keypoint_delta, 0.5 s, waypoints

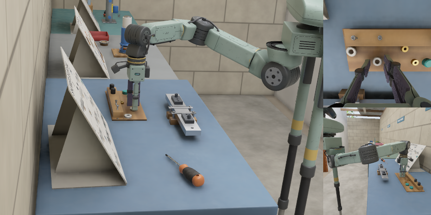R -55 648 1780, 0 100 0, -17 0 99, 36. Base. Camera 681, 2 35 94, 100 -7 0

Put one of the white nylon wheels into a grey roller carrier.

R500508500499500500499500500
